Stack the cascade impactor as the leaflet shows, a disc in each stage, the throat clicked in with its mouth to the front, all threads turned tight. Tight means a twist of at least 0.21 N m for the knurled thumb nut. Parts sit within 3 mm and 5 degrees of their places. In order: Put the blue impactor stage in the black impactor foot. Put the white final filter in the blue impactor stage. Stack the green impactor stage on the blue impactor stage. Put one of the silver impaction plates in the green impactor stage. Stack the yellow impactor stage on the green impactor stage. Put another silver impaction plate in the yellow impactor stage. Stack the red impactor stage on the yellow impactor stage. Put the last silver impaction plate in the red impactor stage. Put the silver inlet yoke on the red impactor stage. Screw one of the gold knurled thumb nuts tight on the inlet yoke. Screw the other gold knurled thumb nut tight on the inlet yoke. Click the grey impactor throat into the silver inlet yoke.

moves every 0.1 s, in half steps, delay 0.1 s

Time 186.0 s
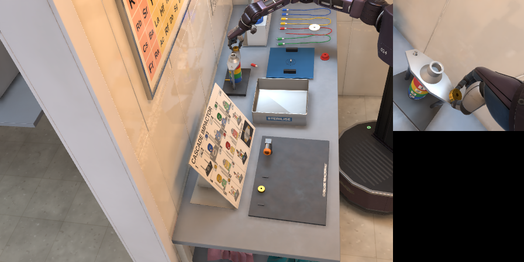C547 R501806666500600500400500504010t507523603i514555605m505536554r492534549l482533545e588758690

R504498501502526500500
R504498501502524500500
R503498504500518500500t515537480r500501499l500501499
R503498504500508500500
hold
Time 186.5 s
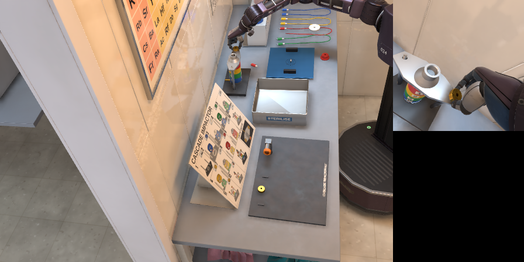C547 R501806666500600500402500521010t507523603i514555605m505537553r491535547l482535543e587758689

Rt516538479i507463478r500501500
hold
R504498501500494500500
R504498501500478500500
R504498501500466500500
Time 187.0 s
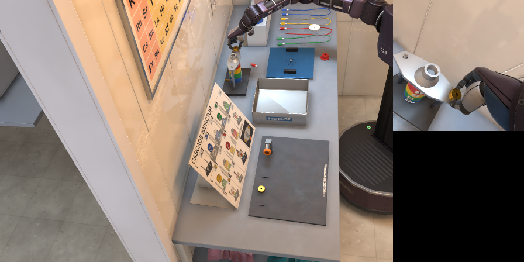C547 R501806666500600500402500518011t509523604i514555605m505537553r492536547l482535542e587758689

R504498501500460500500
R502498500500468500500
hold
R502496500500496500500
Rt509537479i509463479
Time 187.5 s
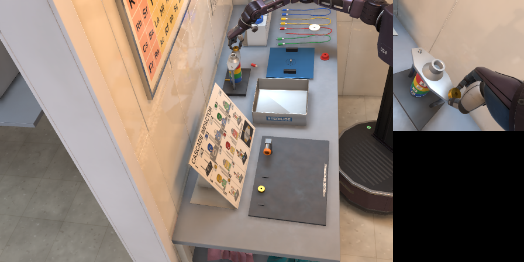C547 R501806666500600500400500493011t515523604i513556605m505537553r492536547l482535542e588759691

hold
R504498497
hold
Rt504521493i503479493
R502498498500500500500t500499500i500499500
R504498497500498500500t500498500i500502500
Rt501496500i500504500
R502498500500498500500t500492500i500507500m500500502r500500501l500499501
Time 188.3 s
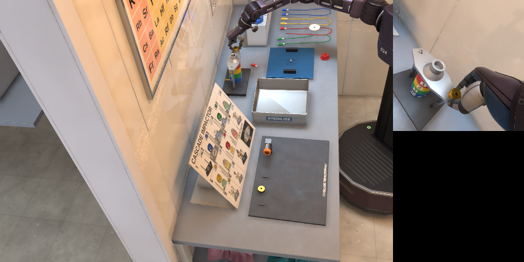C547 R501806666500600500400500492013t515521604i512557605m505537553r492536547l482535542e588759691

R502498500500496500500t499492500i501508500m500500505r500500503l500498504
R502494500t498496500i501503500r500498504l500499503
R502486500t498499500m500500505r500498506l501498503e500488498
R502476500i500498500m500500504l501499504
R504466497m500499504r500501503
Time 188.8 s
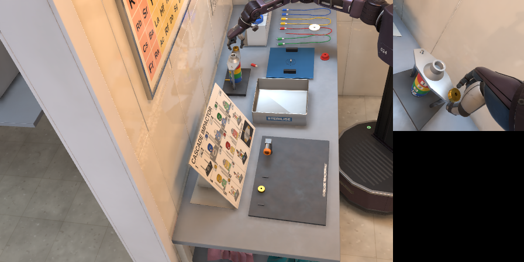C547 R501805666500600500401500490024t514514604i513564605m505537558r492535551l482533546e588758691

R504470497t499501500r500500502
hold
Rl500500501
R502498500
hold
R502494498t500498500i500502500
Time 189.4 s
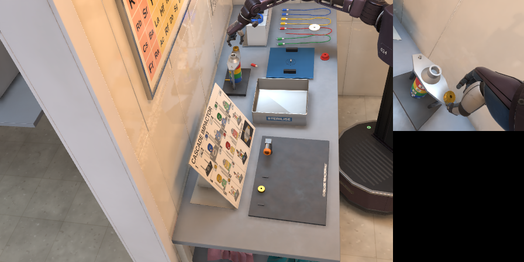C547 R501800666500600500401500490022t513515604i513563605m505536562r492534555l482532550e588757691

R504482489498504500500
R508468478496508499500
R516468456494512499500
R522476435492516500500
R527482416490520500500
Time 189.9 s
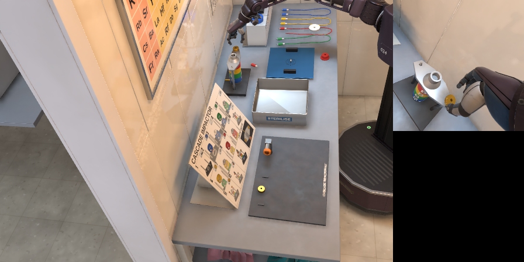C547 R503796662500600497400500495025t513513604i513565605m505536562r492534555l482532550e588755691

R529484407488522500500
R530488411488520500500
R526492422490516502500
R521496439492514501500e491486483
R516496454494510501500
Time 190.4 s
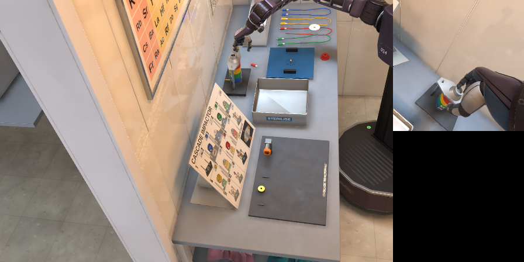C547 R509792641498599488401500512025t513513604i513565605m505536562r492534555l482532550e586753687

R510496476496506499500
R506498489
hold
hold
hold
B504505498
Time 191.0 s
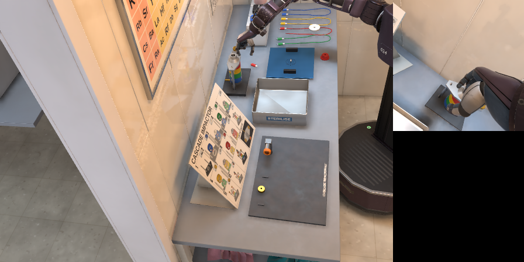C547 R511792634498599485401500517025t513513604i513565605m505536562r492534555l482532550e585751685

B510514495
B517524491
B524533487
B529540484
B533546482
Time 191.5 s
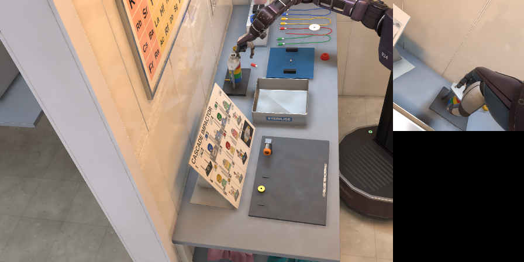C547 R511792628497599485402500519025t513513604i513565605m505536562r492534555l482532550e585751676

B537551480
B540553478
B541554478
B539553479
B536549481
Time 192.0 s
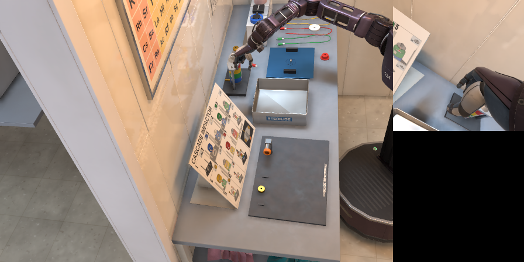C547 R507792610496599485403500526025t513513604i513565605m505536562r492534555l482532550e585751650

B533544482
B528538485
B521529488
B514521492
B507511496
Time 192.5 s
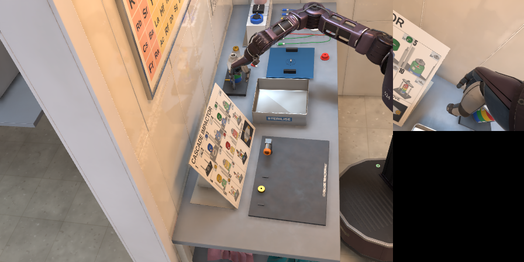C547 R502792591496599486405501532025t513513604i513565605m505536562r492534555l482532550e583751630

hold
hold
hold
hold
hold
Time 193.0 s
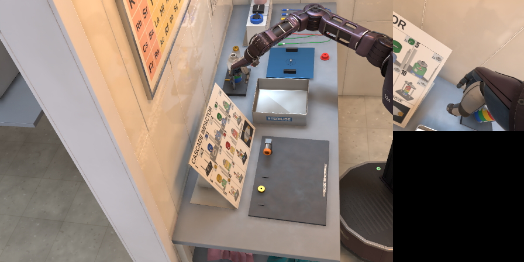C547 R502792590495599485406500533025t513513604i513565605m505536562r492534555l482532550e583751627

hold
hold
R525504493
R550510486
R575518476
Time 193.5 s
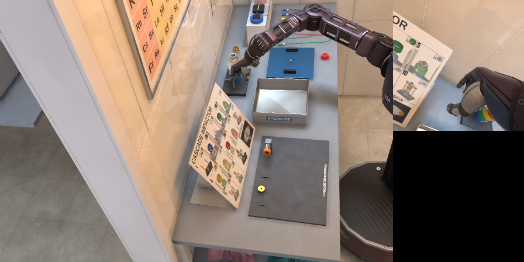C547 R503793589495599485406500533025t513513604i513565605m505536562r492534555l482532550e583752628

R585524466498498500500
R588532449498496500500
R581536434500494500500
R566540416500492498500
R545542404498492498500e460490461
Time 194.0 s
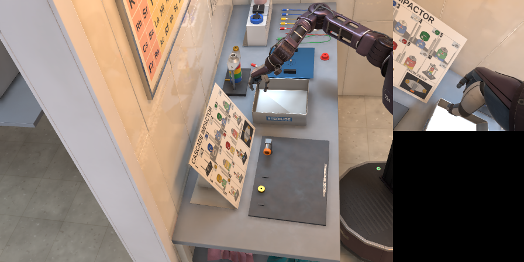C547 R523799579494599485405499531025t513513604i513565605m505536562r492534555l482532550e589755633

R521542394498492498500
R504538391498492500500
R491536390498492500500
R484534391498494500500e437498406
R477534388e442488395
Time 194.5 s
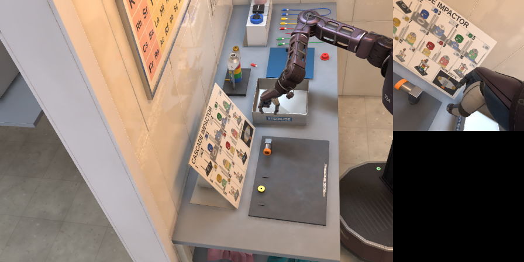C547 R528809553496598483403500524025t513513604i513565605m505536562r492534555l482532550e575754618

R476530393498500500500e451490393
R475528391498502500500e459502392
R476528393498504500500e467514390
R475526391498508502500
R477526390498510502500
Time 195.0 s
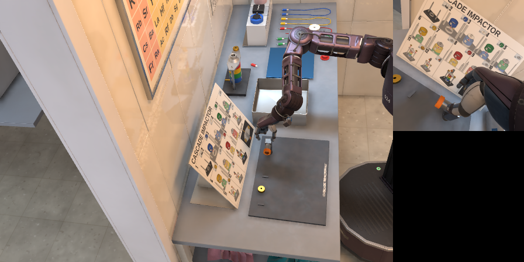C547 R522818525496598482403501524025t513513604i513565605m505536562r492534555l482532550e563753590

R479526390498512502500e493520375
R482526395498514502500e503516377
R486524405498516502500e512520382
R489526419498514502500
R491528443498512502500
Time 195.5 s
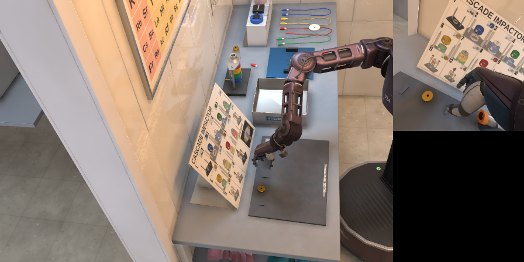C547 R517825498494598482406501535025t513513604i513565605m505536562r492534555l482532550e562759559

R495526464498508502500
R499516486
R501504496
hold
hold
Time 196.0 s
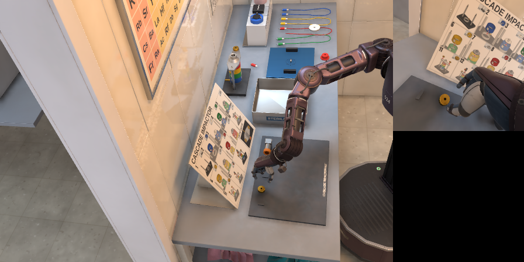C547 R515830490492598481408500540025t513513604i513565605m505536562r492534555l482532550e565765549

hold
hold
R500500502
hold
hold
R502498500
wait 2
R499516496
R499536492
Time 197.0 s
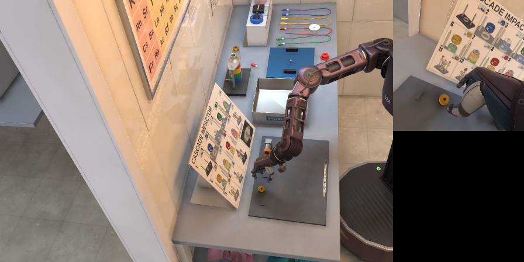C547 R515830490492598481408500540025t513513604i513565605m505536562r492534555l482532550e565765549

R498550490
R498550490
R499542492
R501530494
R502516498
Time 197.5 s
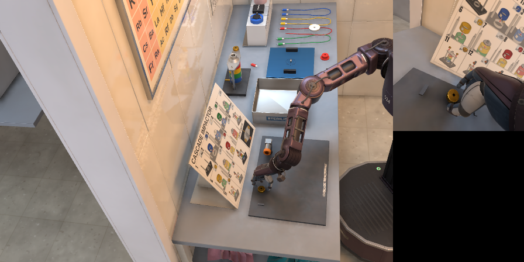C547 R514842488492598481408500540025t513513604i513565605m505536562r492534555l482532550e567774545

hold
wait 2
Rt500505501i500495500
hold
Rt500505500i500495500
Rt500505500i500495500
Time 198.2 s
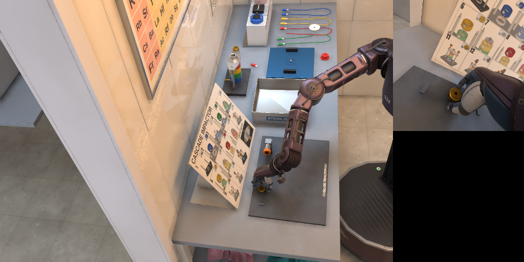C547 R514843488492598481408500540022t513515605i513563605m505536562r492534555l482532550e568775544

Rt500505500i500495500
Ri500495500
Rt500505500i499500500
Rt500504499i500495499
Rt500510497i501489497m500500498r500500499l500501499
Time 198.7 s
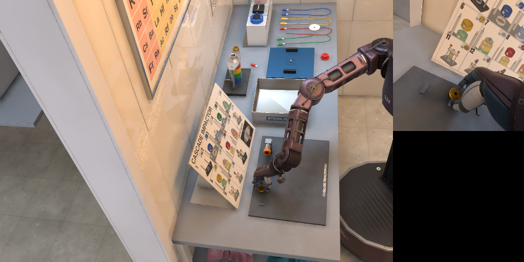C547 R514843488492598481408500540014t513521605i513558606m505536562r492534555l482532550e568775544

Rt501514496i502483495m500500497r500500497l501500498
R502486502t501515496
R505464507i503484495m500500497l501500498e491470516
R511448524500496500500t501516495m500500497r500500498l501500498e481446542
R519440549500490500500r500500498
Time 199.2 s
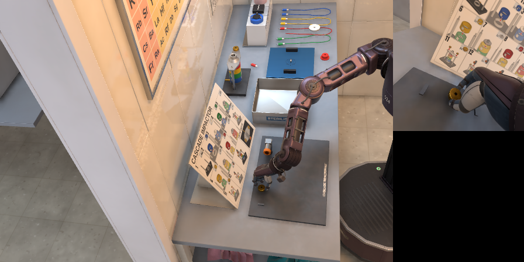C547 R514840489492598481408500540012t513522605i512556605m505536559r492534552l483533548e567773545

R526442574500486500500m500500497r500500498l500500498
R531442590500482500500
R533444598500482498500t502515496m500500497r500500498l500500498
R532446604500484498500e501446626
R532450606500486498500
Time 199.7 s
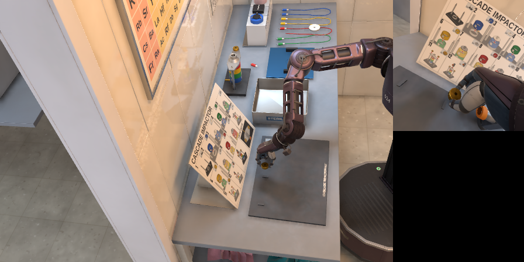C547 R520826507493598480404500529011t512522604i513556605m505536555r492534550l482533545e561758570

R530454604502488500500m500501499r500501498l500501499
R526458607502490500500
R523462610e541478619
R519464612500496498500e550484615
R515466611e557494607
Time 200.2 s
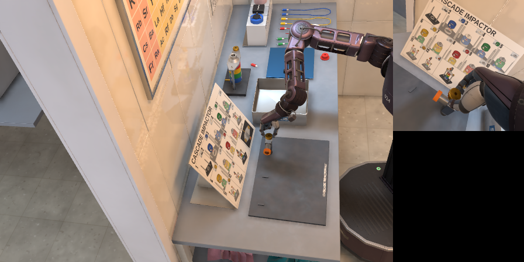C547 R527815534495598479402499520012t513522604i513556605m505537553r492535548l482534543e567749601

R509468614502502500500e565502606
R503472615502504500500m500501500r499501499l500501500e569510597
R497476613502508500500e569518587
R489478612502512500500e567522575
R480480612500514500500e560532560
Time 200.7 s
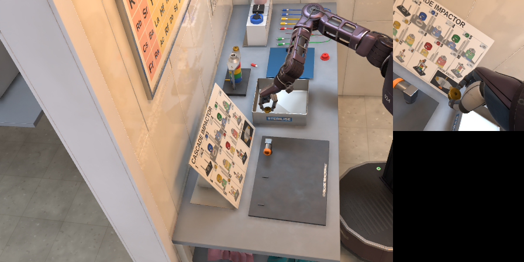C547 R528807563495598479402500522012t513522604i513556605m505538553r491535547l482534543e583750627

R472482611500516500500e554538551
R464486611502518500500e544528537
R457488608502518500500
R452488603500518500500
R446486602500518500500
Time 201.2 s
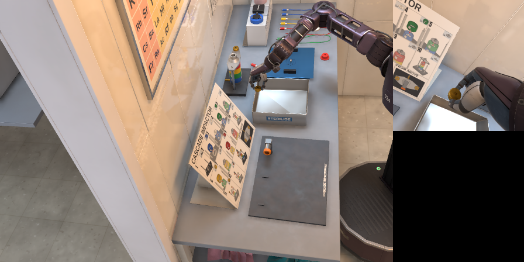C547 R520804592493598480406500535012t513522604i513556605m505538553r491536547l482535543e595757638

R444488602502518500500
R443488598502516502500
R443488596502514502500
R443486596500512502500e474484480
R446486590500508502500
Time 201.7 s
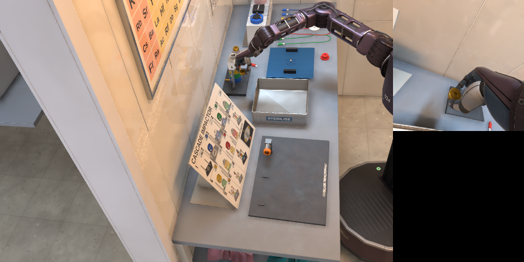C547 R505801618491598481412501548012t513522604i513556605m505538553r491536547l482535543e595757638

R454484580502506502500
R464488566502504502500
R474490548
R483492530
R494494511
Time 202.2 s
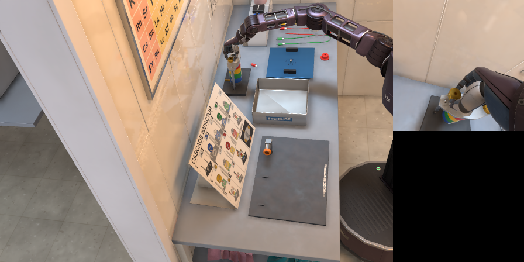C547 R494798638490598482414501552012t513522604i513556605m505538553r491536547l482535543e587755632

hold
R502498498
Rt503516496r500501500l500501499
hold
hold
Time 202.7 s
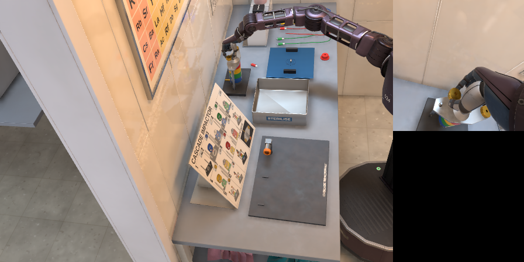C547 R493798639489598482415500552013t513522604i513556605m505538553r491536547l482535543e586755631

hold
hold
R503498495
hold
hold
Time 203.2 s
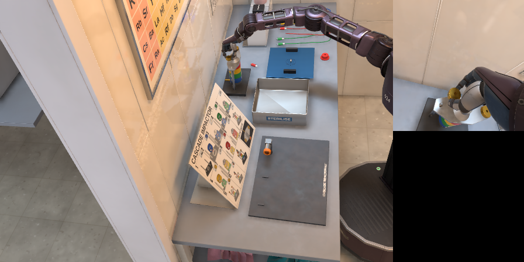C547 R493798639489598482415500552012t514522605i513556605m505538553r491536547l481536542e586755631

hold
Rt500516495
hold
hold
hold
hold
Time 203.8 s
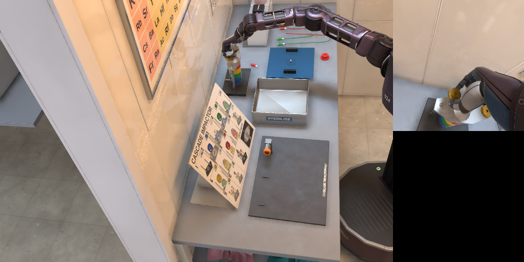C547 R493798639489598482415500552012t513522604i513556605m505538553r491536547l481536542e586755631

R508504488
R512512479
R514518477
R513522481
R508520486
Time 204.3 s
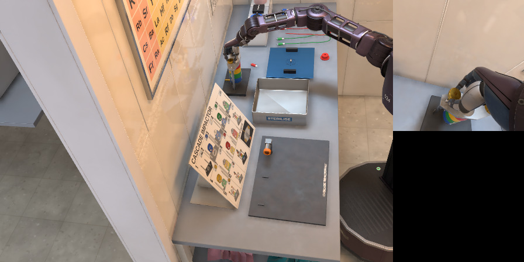C547 R495801636489598482415500552012t513522604i513556605m505538553r491536547l481536542e588756632

R505516493
R504510497
R506506497
R503502495
R499502496
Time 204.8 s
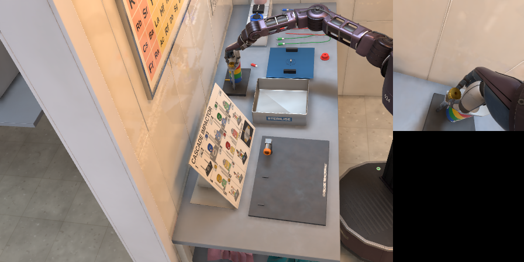C547 R496804635489598482415500552012t513523604i513557605m505538553r491536547l481536542e589757633

R498502498
R498502500
R502502502
R505500503
R506498501
